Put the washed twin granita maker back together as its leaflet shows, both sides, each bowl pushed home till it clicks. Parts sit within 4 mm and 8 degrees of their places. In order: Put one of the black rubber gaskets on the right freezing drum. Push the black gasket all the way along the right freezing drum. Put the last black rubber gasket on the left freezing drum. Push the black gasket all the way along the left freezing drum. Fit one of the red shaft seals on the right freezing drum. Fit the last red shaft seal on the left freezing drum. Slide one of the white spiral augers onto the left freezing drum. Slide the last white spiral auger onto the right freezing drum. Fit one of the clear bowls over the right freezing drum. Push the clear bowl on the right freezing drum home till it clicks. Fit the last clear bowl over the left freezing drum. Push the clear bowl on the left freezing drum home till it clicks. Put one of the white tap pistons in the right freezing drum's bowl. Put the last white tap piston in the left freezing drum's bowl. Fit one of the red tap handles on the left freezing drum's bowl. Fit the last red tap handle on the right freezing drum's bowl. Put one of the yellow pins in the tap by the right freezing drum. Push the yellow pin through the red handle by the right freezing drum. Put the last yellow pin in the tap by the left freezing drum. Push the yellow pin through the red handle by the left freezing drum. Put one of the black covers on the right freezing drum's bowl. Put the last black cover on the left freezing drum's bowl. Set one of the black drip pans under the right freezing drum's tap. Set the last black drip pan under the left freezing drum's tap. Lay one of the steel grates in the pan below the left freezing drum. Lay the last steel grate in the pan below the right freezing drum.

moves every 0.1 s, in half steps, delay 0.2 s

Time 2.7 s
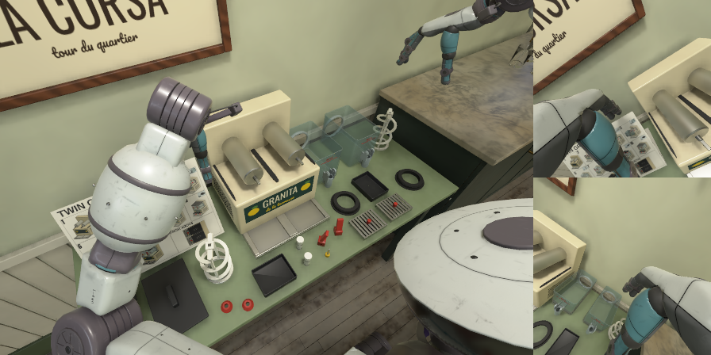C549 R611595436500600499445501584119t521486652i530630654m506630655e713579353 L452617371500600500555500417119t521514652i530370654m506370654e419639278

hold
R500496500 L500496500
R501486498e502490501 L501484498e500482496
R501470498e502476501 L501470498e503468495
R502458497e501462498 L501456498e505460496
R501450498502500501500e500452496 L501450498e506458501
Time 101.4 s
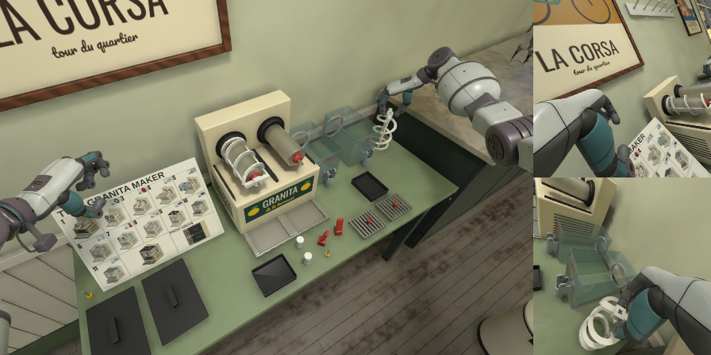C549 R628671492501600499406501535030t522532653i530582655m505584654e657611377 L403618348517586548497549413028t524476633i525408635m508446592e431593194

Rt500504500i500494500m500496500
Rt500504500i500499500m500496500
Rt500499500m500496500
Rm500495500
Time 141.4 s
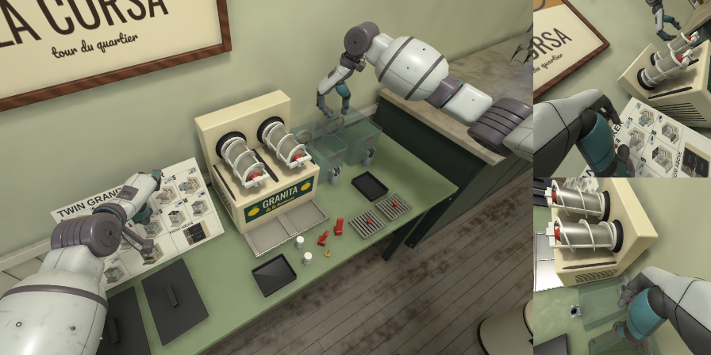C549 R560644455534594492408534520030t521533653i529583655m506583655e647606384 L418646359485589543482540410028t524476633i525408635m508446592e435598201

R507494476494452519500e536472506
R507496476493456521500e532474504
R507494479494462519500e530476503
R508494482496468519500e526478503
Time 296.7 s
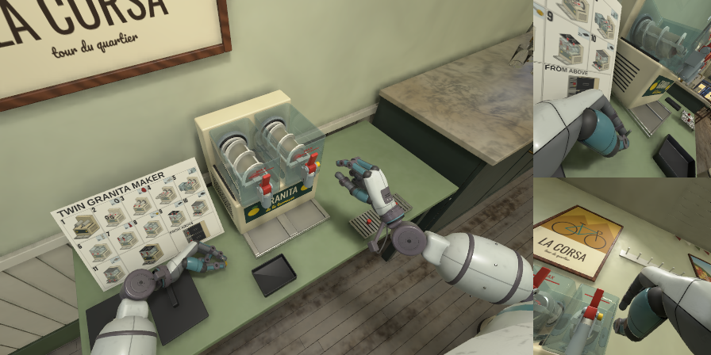C549 R553645383439522576498404527008t521538653i524579655m509554593e684653277 L458709342587549499503492400000t522452653i524431655m509445581e424683203

Li500500499
Lt500501500i500499500
hold
Lt500503500i499497500
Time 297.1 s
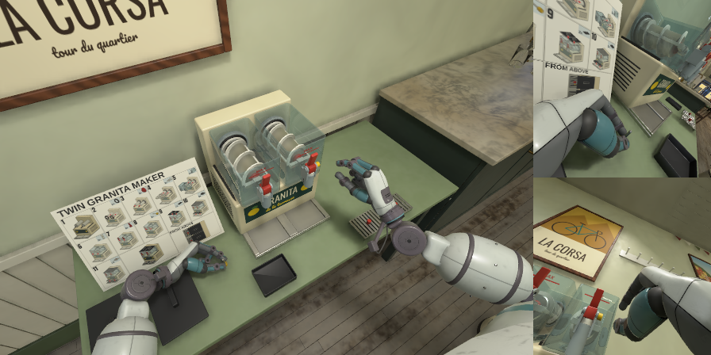C549 R553645383439522576498404527008t521538653i524579655m509554593e684653277 L458710342587549499503492400000t521454653i524430655m509445581e425683203

Lt500507500i499494500m500500503
Lt500510500i499491500m500502505
Lm500503506
Lm500502505
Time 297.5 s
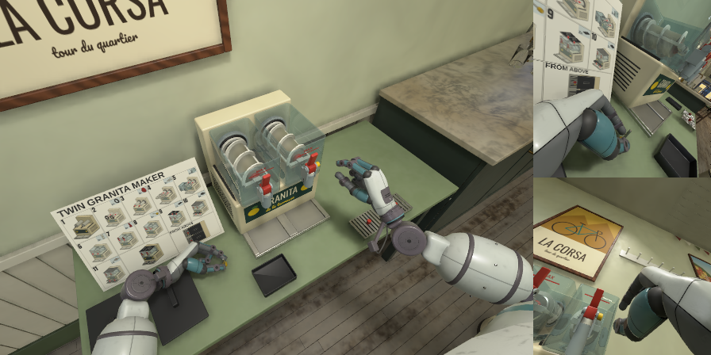C549 R553645383439522576498404527008t521538653i524579655m509554593e684653277 L458710342587549499503492400001t521457653i524427655m509445582e425683203

Li500498500m500500503
Lm500500503
Lm500500503
Lm500499502
Lm500499502
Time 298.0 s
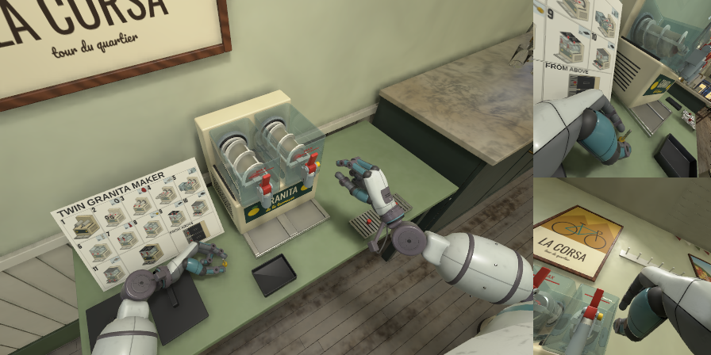C549 R553645383439522576498404527008t521538653i524579655m509554593e684653277 L458710342587549499503492400010t521464653i523419655m509447589e425683203

Lm500499502
Lm499499502
hold
R497502498t500497500i499503500 L500496500m500499500
R483512490493502505500 L500478500
R465524480483504509500 L498456499499500502500
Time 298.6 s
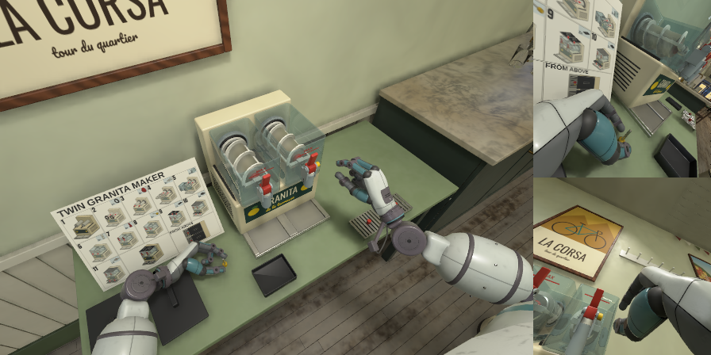C549 R553645383439522576498404527008t521538653i524579655m509554593e684653277 L458710342587549499503492400011t521464653i523419655m508446593e425683203

R445538467476504514500 L497440498502500505500
R430546458472506517500e440574485 L495432497503500511500
R423550457470506517500e433578485 L493430496506498517500
R423550457467506518500 L490430494510498524500
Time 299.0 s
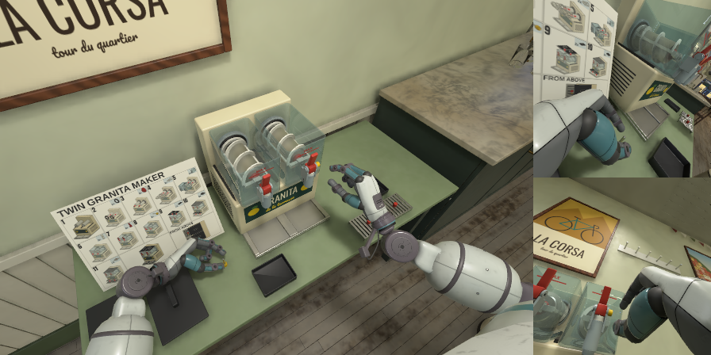C549 R546650379439526574505407537012t521535653i523582655m509554593e678662275 L458702342586551499503493400012t521464653i523419655m509446593e422681203

R424554455466504520500 L489428491511496529500
R423552454467504518500 L487422490512496532500
R422552456467506518500 L488422489512496532500
R423552457467506518500 L487422490512496532500
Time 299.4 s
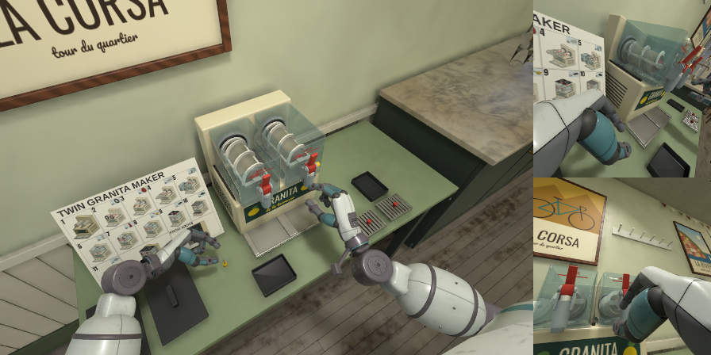C549 R529661370438535570520420557013t521535653i523582655m509554593e662679270 L455687341576565505506500400012t521464653i523419655m509446593e414674200

R423552457467506518500 L486424492513498535500
R423552457469506519500 L489426491513498535500
R423554457469506519500 L489424491512496532500
R424554455467504518500 L487424490512496532500
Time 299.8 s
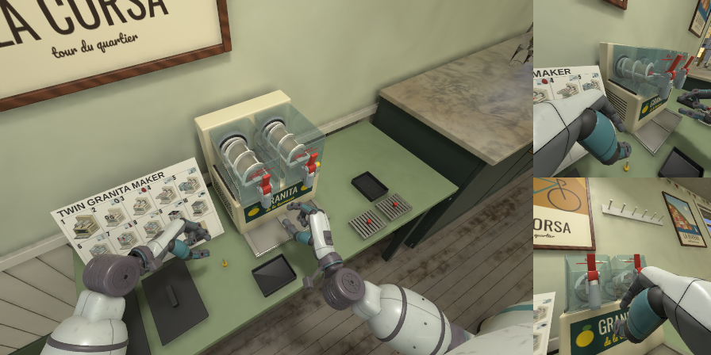C549 R512673360435542564532440573013t521535653i523582655m509554593e642693263 L451671339557581513508510401012t521464653i523419655m509446593e406666198

R423552457467504518500 L489426491513496535500
R425552458467506518500 L489426491513496535500
R423554457467506518500e418520470 L489430491512498532500
R423552457467506518500e443512516 L491436492510498531500
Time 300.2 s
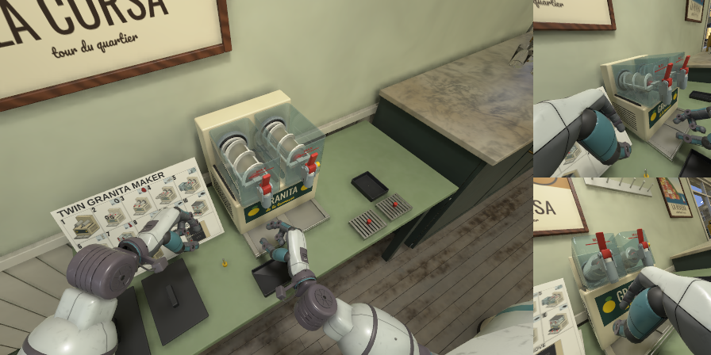C549 R496684350431546556543464583013t521535653i523582655m509554593e622702253 L448655338535591523507521403012t521464653i523419655m509446593e400659199

R427550459469506519500e453508538 L492450493507498525500
R433550464470504517500e460506546 L495466497505498516500
R446540470475504511500e471502548 L498482499
R462526478482502508500e480500544 L500494500501500503500
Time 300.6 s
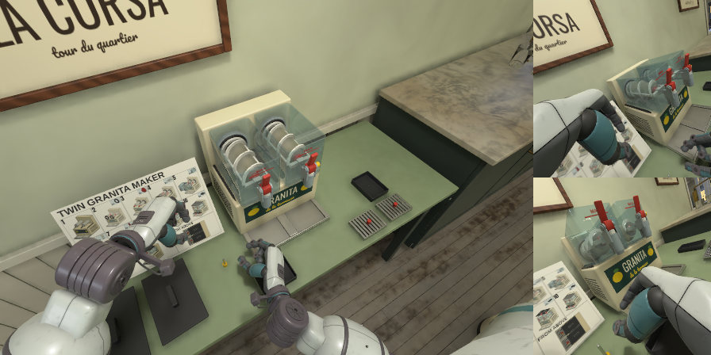C549 R481694342427548549549487586013t521535653i523582655m509554593e608705252 L445643336516594530504529405012t521464653i523419655m509446593e396653202

R481514489e491500525
R495506497e499500511
Re500498504
hold
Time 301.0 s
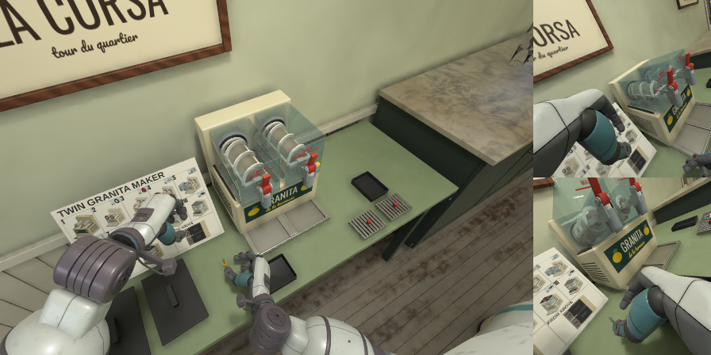C549 R470702336424549543552506585013t521535653i523582655m509554593e603706260 L444640336510595531503531405012t521464653i523419655m509446593e396652203

hold
hold
R489512508
R477522512
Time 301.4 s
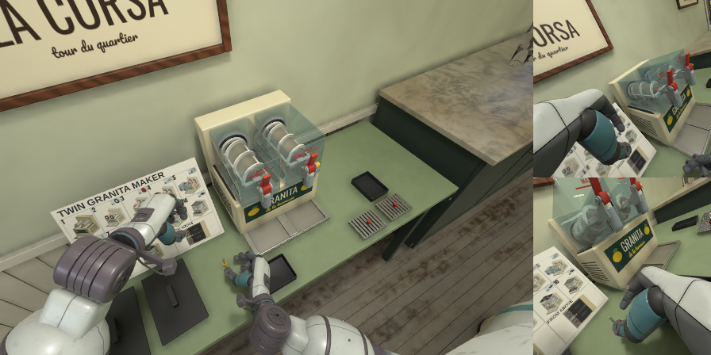C549 R470702336424549543552506585013t521535653i523582655m509554593e604706260 L444640336510594531503531405012t521464653i523419655m509446593e396652203

R470528517498500499500
R470528517
R476524514
R483518509
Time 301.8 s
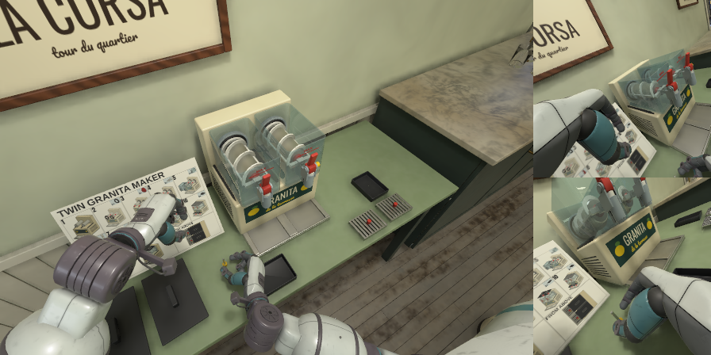C549 R466706338424550542552506585013t521535653i523582655m509554593e600706261 L444640336510595531503531405012t521464653i523419655m509446593e396652203

R493510505
hold
hold
Rt500503500
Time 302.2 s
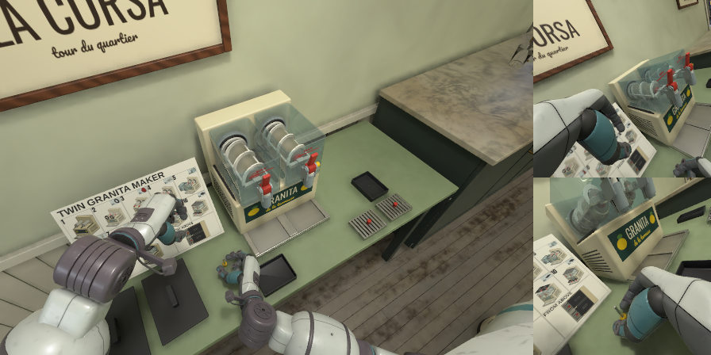C549 R462710340424550542552506585013t521535653i523582655m509554593e596706263 L444640336510594531503531405012t521464653i523419655m509446593e396652203

Rt500506500i500497500
hold
Rt500505500i500497500
Rt500505500i500496500
hold
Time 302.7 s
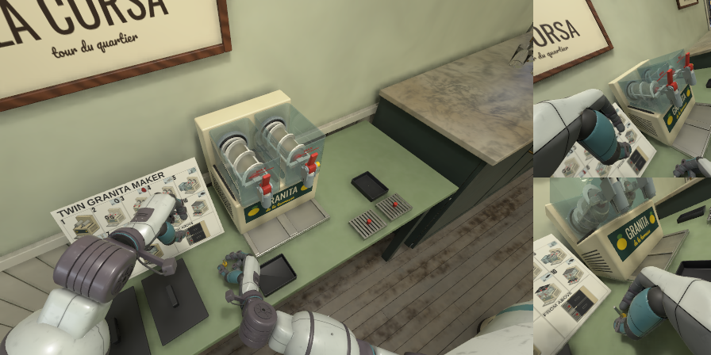C549 R462710340424550542552506585007t521540653i523580655m509554593e597706263 L444640336510594531503531405012t521464653i523419655m509446593e396652203

Rt500505500i501496500
Rt500505500i501496500
Rt500505500
Rt500505500i500496500
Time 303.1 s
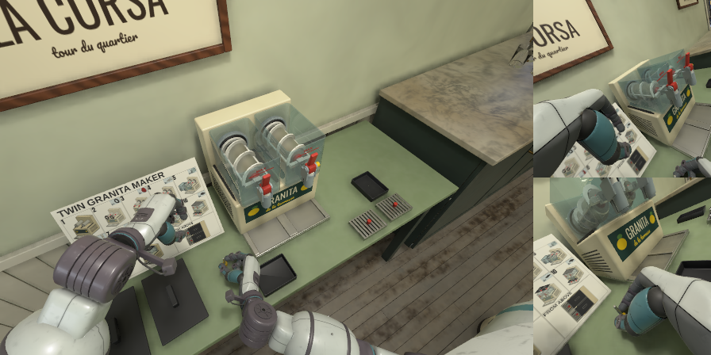C549 R462710340424550542552506585000t522545653i524576655m509554593e597706263 L444640336510594531503531405012t521464653i523419655m509446593e396652203

Rt500501499i500499499
Rt500503499i500497499m500500497
Rt500503498m500500496
Rt500504499i500496500m500500496
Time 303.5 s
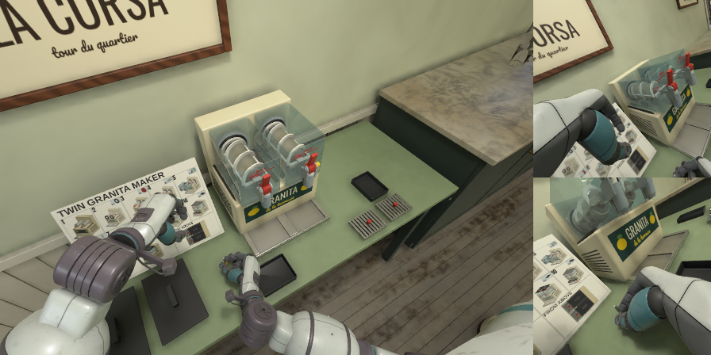C549 R462710340424550542552506585000t522548654i524573655m509554593e597706263 L444640336510594531503531405012t521464653i523419655m509446593e396652203

Ri501496499m500500496
hold
Rm500500498
R500494500
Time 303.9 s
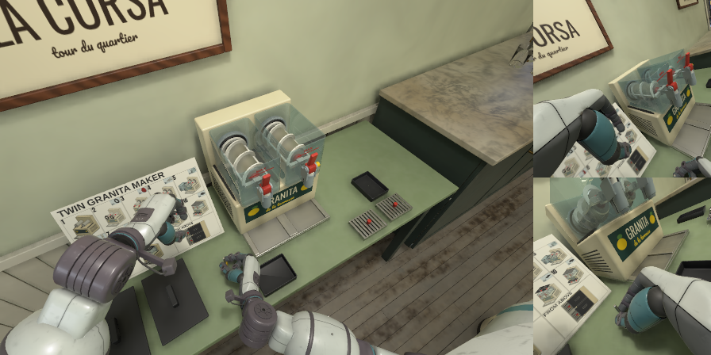C549 R462710340424550542552506585000t522549653i524572655m509554587e597706263 L444640336510594531503531405012t521464653i523419655m509446593e396652203

R500486500
R499480502
R499480502
R500476500
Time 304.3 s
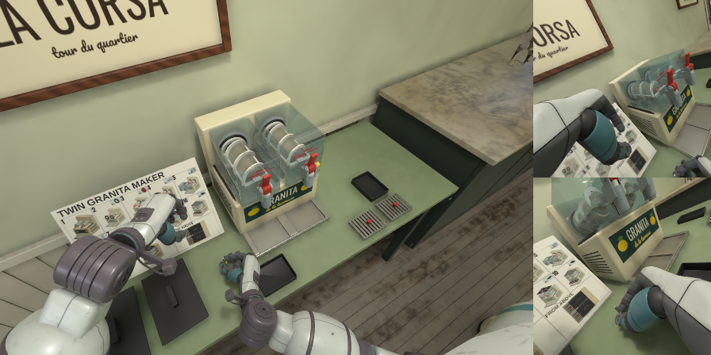C549 R462708340424550542552506585000t521549653i525572655m509554586e596706263 L444640336510594531503531405012t521464653i523419655m509446593e396652203

R500472500
R500480500
hold
hold
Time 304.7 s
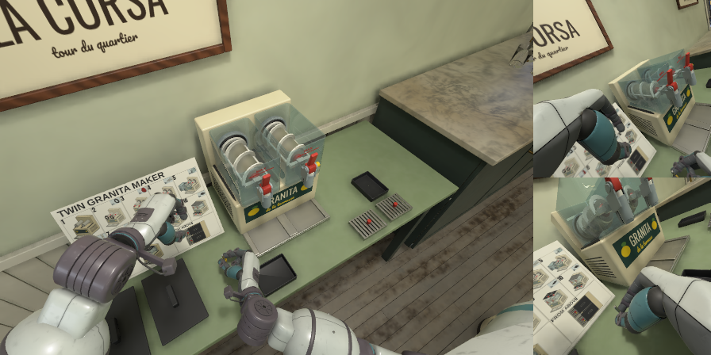C549 R462703340424550542552506585000t521549653i525572655m509554586e595706263 L444640336510594531503531405012t521464653i523419655m509446593e396652203

R513488498507500495500e513498510
R528474495515502490500e528494527
R545462493522504485500e539492529
R552458493526504482500e542492519 L500500500
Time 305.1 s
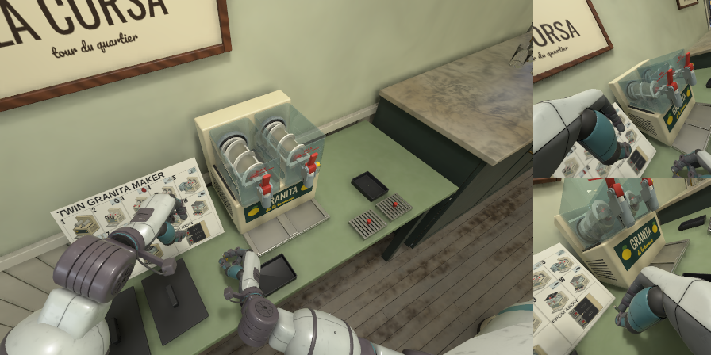C549 R464701340426550544552502585000t521549653i525572655m509554586e596706264 L444640336510594531503531405012t521464653i523419655m509446593e396652203

R555454492530502480500
R556452490532502479500t501504499i500496499m500500499
R558452491532504479500t501505498m500500498
R556452495530504480500t501506498i501495499m500500497
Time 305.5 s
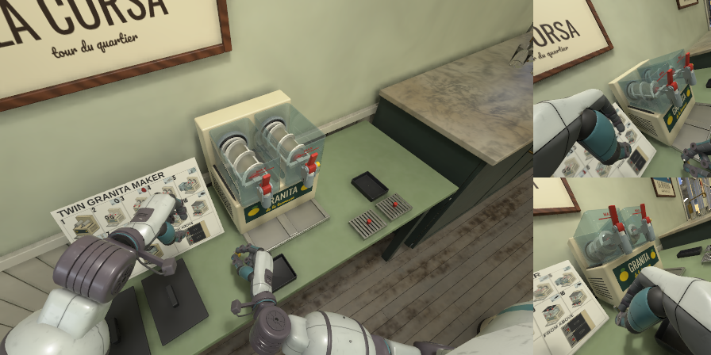C549 R474693339432550554553482583000t521549653i525572655m509554586e605704269 L444640336510594531503531405012t521464653i523419655m509446593e396652203

R556452499530504480500m500501497
R554454503532504479500
R549454507532504479500m500500498e547482531
R546452512530504480500i500495498e544478536
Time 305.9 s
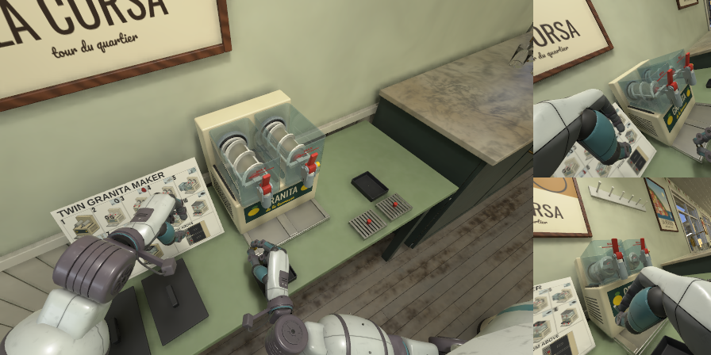C549 R488681338443546568549453573000t522549653i525572655m509555583e615702272 L444640336510594531503531405012t521464653i523419655m509446593e396652203

R543452517530504480500e543476538
R541452521532504479500
R540454527532504479500
R537454532531504481500
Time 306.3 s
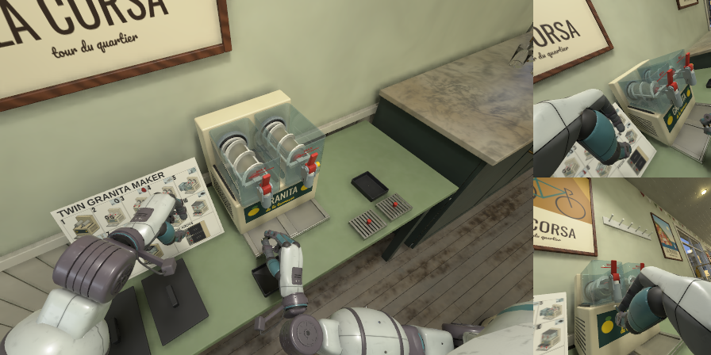C549 R498672341450539577543433561000t522549653i524572655m509555581e625697279 L444640336510594531503531405012t521464653i523419655m509446593e396651203

R532456536530502480500
R531456538530502480500
R531454543531504481500e543458554
R530452544531504481500
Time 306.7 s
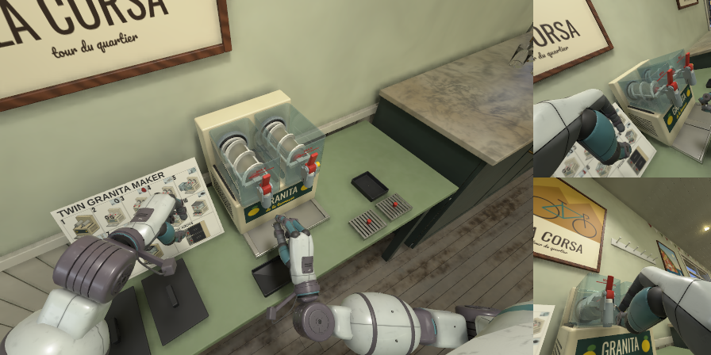C549 R507660349458525587531414540000t522549653i524572655m509555581e634691288 L444640336510594531503531405012t521464653i523419655m509446593e396652203

R530454544531504478500t501504499i501496499
R526458547530502480500m500500501
R510472556526502482500t500504499
R491486564520502486500i500496499
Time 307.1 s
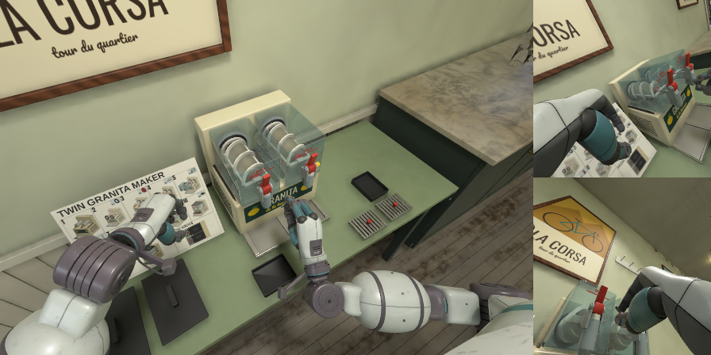C549 R513649359463511592517403518000t522549653i524572655m509555581e643681298 L444640336510594531503531405012t521464653i523419655m509446593e396652203

R478500556511502492500t500503499i500497499m500500502e479492534
R472510542
R482508520m500500502
R495502504
